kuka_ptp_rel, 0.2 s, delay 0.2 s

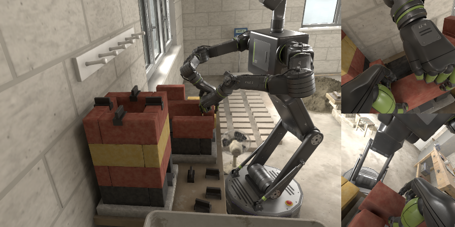R joints 79 9 -84 73 115 -94 -96, 403 27 242, 0 1 -100, -94 35 1, 32, tips 14 14 124, 14 77 125, 6 45 63, -10 43 56, -22 42 51. L joints 86 58 -101 122 58 -43 63, 439 120 243, -10 -29 -95, -94 35 0, 32, tips 14 -14 124, 14 -78 125, 6 -45 63, -10 -43 56, -22 -42 51. Torso joints 461. Base. Camera 838 1219 813, -16 -88 -44, -97 21 -7

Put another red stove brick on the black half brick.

R: PTP_REL {A1 0.20, A2 -1.11, A3 -0.42, A4 -1.65, A5 -0.24, A6 -0.93, A7 -0.36}
R: GRIP(17.3)
L: PTP_REL {A1 -0.61, A2 0.18, A3 -0.02, A4 -0.57, A5 -0.20, A6 1.21, A7 -0.29}
L: GRIP(17.2)
